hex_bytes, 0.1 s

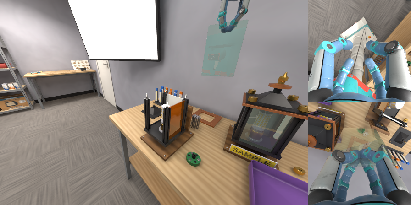R 238 -84 402, 2 100 3, -33 -2 94, 2, tips 0 -7 122, 7 0 123, 0 8 123, -8 0 122. L -372 -16 3, -2 100 -1, -44 0 90, 35, tips 0 24 123, 24 0 123, 0 -25 123, -24 0 123. Base. Head -16 24. Camera 1167, 0 41 91, 100 0 0

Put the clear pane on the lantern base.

92585084F7F880487FFFF800800800800800800800800800800800800800800800800800800B81800800800800800800800800800800800800800800800800800
